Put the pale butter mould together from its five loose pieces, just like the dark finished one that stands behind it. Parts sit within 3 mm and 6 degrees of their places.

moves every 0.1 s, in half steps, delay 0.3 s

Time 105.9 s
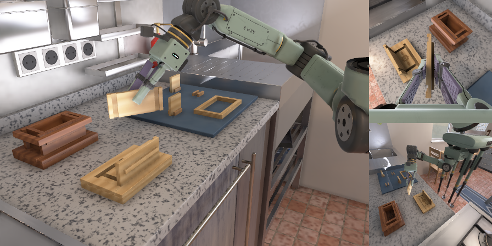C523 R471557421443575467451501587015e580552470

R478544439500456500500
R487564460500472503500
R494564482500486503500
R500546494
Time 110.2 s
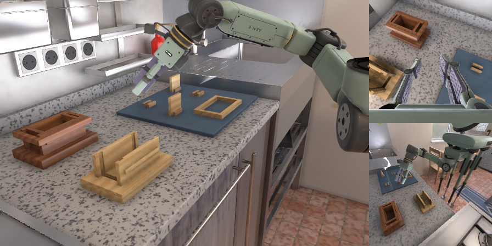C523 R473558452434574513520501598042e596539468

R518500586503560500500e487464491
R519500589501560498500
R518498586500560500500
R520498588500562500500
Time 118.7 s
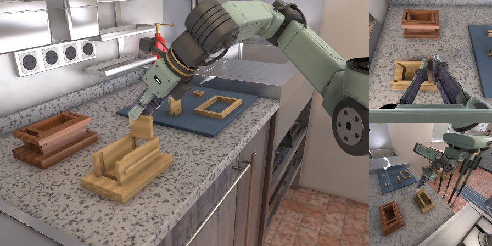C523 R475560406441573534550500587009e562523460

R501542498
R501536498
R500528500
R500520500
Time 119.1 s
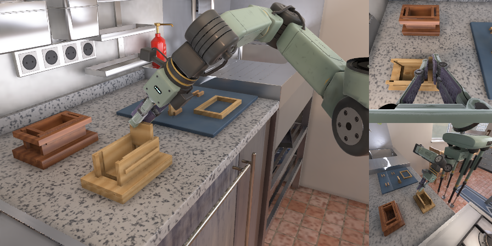C523 R475567406441573534550500587009e561526461

R500516500
R500508500
hold
R500504500
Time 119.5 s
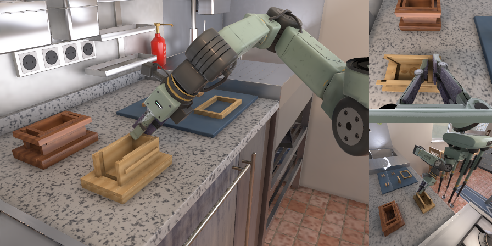C523 R475572406441573534550500587009e560527462

hold
R500504500498500499514
hold
hold
hold
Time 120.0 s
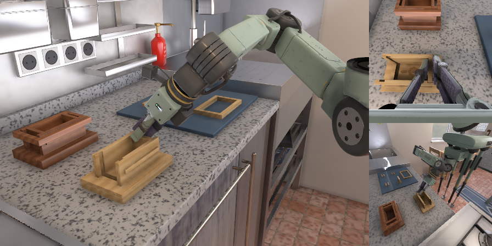C523 R475573406440573534550500587009e560527462

hold
hold
R500482500
R500460503500502500500
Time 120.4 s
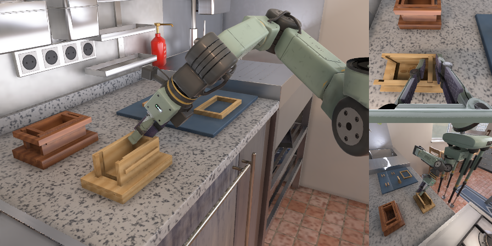C523 R475573406441573533550501587023e560528462

R504444520500510500500
R509440542500522500519
R515454563501536498500
R517474575500548497500
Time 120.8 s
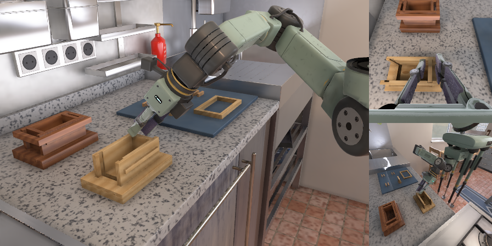C523 R476566408442573535553501585023e562525461

R518486584498556499500
R518492586498558499500
R519496582498556499500
R519498582498556499500
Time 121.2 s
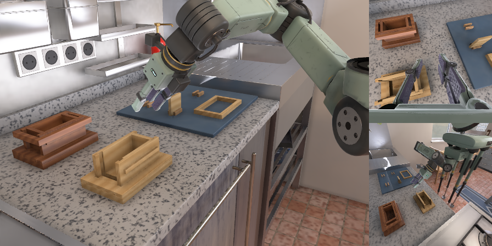C523 R480558426461575554581501558042e566518459

R519498582500554500500
R519500582500554500500e494498498
R519500582498556499500e490502499
R519500579498554499500e490504499
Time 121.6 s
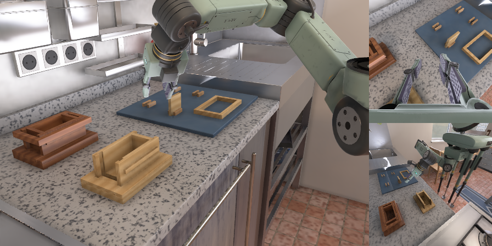C523 R484558442483576563597501525042e566515458

R519500579500554500500e491502498
R519502579499554502500e491496495
R519504577499550502500e489488491
R517504567500544500500e489488491
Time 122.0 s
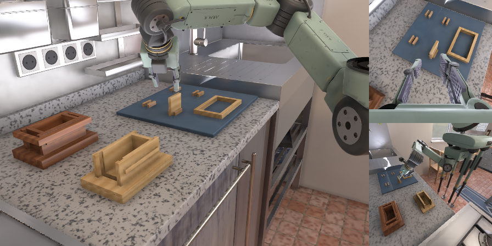C523 R488558460511577563598500483042e564516458

R513508550500530500500e491498495
R507512535500516500500
R503508518500506500500
R500502506
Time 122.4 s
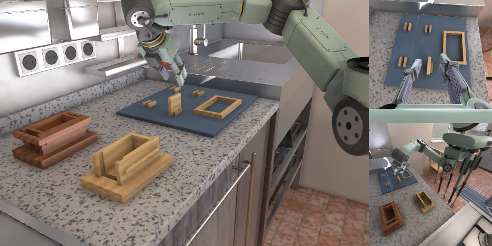C523 R492559475531577555587500451042e562515456

hold
hold
R498516499502500501500
R500532497
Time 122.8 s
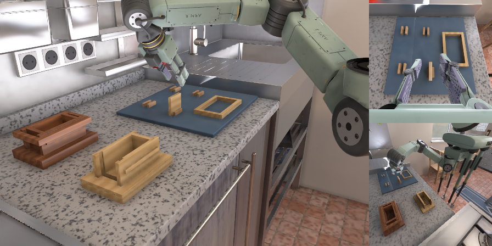C523 R493560477533577554586500449042e562515456

R501546498
R500550500
R498542499
R498528499
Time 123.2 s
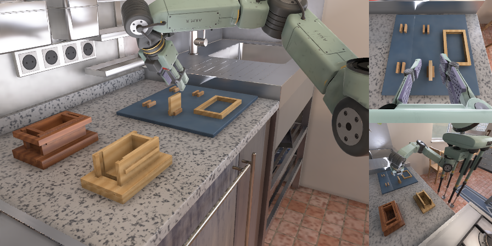C523 R493566477532577555586501449042e562518458

R500516500
R500504500
hold
R500498500500500500460
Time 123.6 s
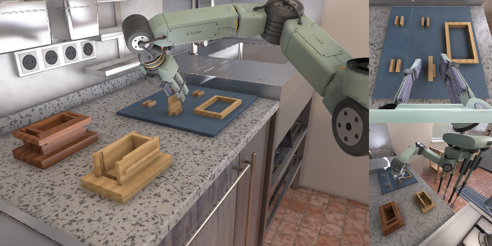C523 R492573477532577555586500449042e561521459

R500500500500500500460
R500500500500500500460
hold
hold
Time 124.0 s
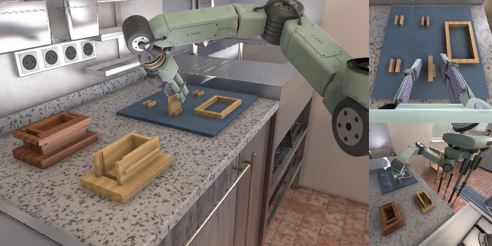C523 R492573477532577555586500449035e561521459

hold
hold
hold
hold
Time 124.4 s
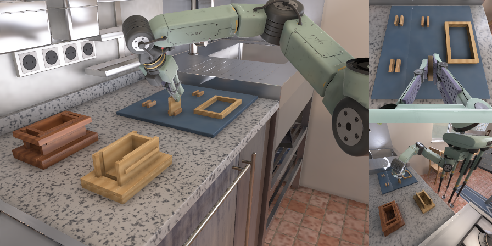C523 R492573477532577555586500449009e562521459

hold
R500482500
R500460500500496500500
R498434493500484500500
R496418480500470500500
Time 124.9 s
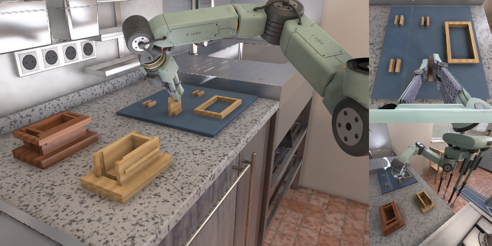C523 R492573477532577555586500449009e562520459

R485430443500458500500
R477450407500450500500
R472474387501448498500
R472488379500446500500e491490492
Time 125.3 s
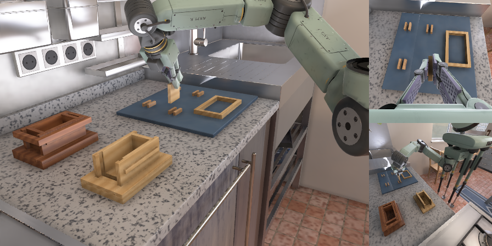C523 R492558473523577559593501463009e566512456

R470496378498446499500e484496494
R470500378498446499500e477498493
R472500376498446499500e471500491
R472500376497446500500e464508493
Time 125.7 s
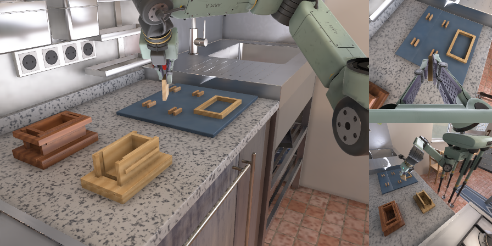C523 R485552448497577564600501503009e565508453

R470502375497444500500e445534500
R469502376500444500500e439534495
R470502378500446500500e443516483
R472502376498446499500
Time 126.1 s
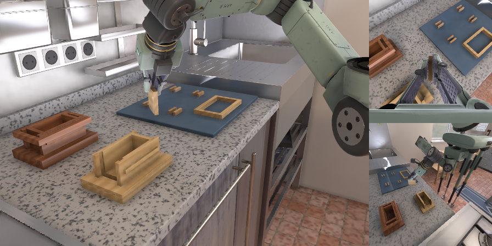C523 R478552418469577556588500548009e556511452

R475504387497452500500
R478510400497456500500
R483514425500470500500
R490516460500488500500
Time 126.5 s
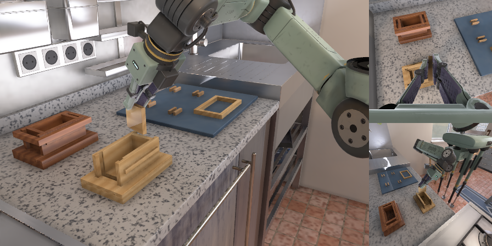C523 R473552395452577542566500575009e545513447

R494510482497496500500
hold
R500500500
hold
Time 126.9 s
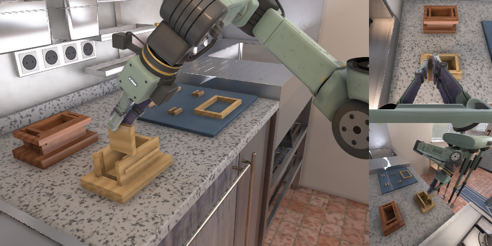C523 R470555381445577533551500586009e539513444

R499500502
R489502507
R477504512e485526505
R470508517e475544508
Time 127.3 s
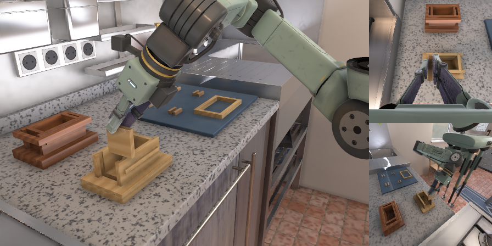C523 R470555381445577532551501586009e539514444

R471510515e482534506
R482510511502500501500e492516501
R495510503
R500512500
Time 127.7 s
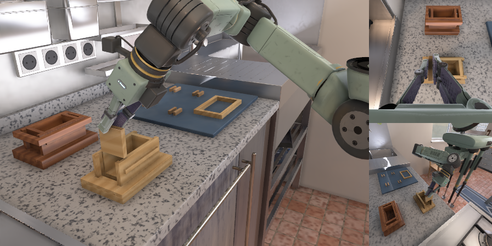C523 R464557384445578532551501586009e536520445

R500512500
R500508500
hold
hold
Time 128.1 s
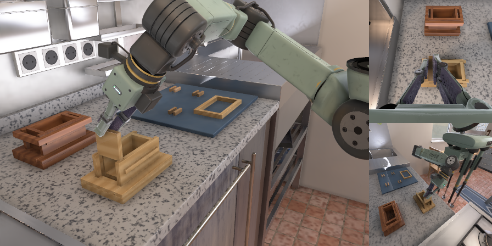C523 R463559384445577532551500586009e535521446

hold
R500514500
R500532500
R500540500
R500542500
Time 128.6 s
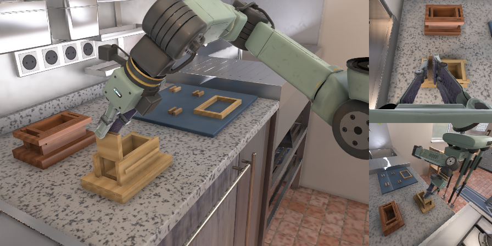C523 R463560384445577532551500586009e535522446

R500534500
R501528498
R501520498
R500516500
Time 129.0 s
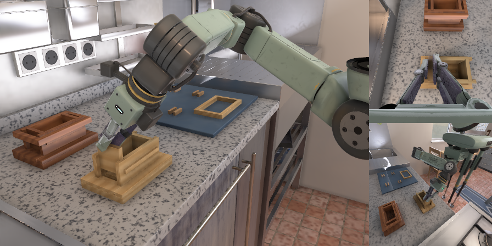C523 R463569384445577532551500586009e534525447

R500510500
hold
hold
R500504500501500498514
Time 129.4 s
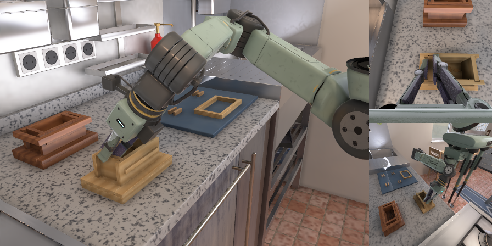C523 R463573384445577532551500586009e534527447

hold
hold
hold
hold
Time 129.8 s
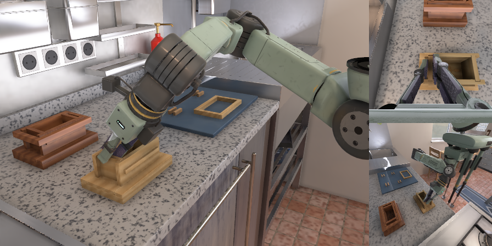C523 R463573384445577533551499586019e533527447

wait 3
R500480500
R502458504500502500500
R516444524500510500500
R533440551498520499540
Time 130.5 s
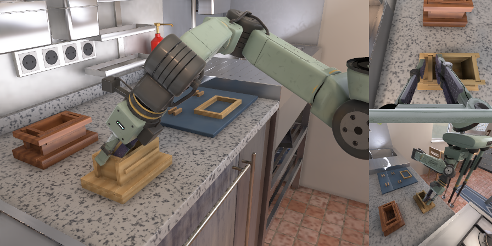C523 R463573384445577533551499586023e534526447

R549454584498534499540
R561478602501544498540
R567494612503548497540e565496534
R569500614503548497540e568502534
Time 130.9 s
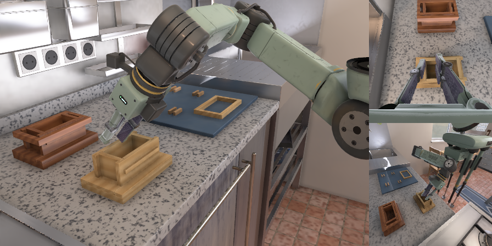C523 R468560392449577538560500580027e542521450

R569502614501550498540e579490528
R570504615500552497540e591468517
R570504612500550497540
R570504612500550497537
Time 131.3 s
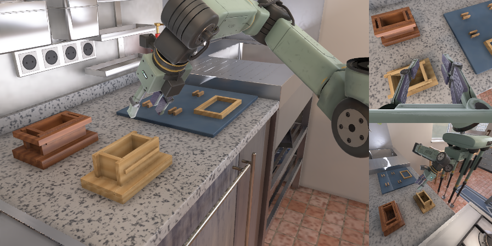C523 R485559420469578555587499550065e558520457

R570504612501550496500
R570504612501550496500
R568504608500548497500e567496502
R569506611500548497500e569480490
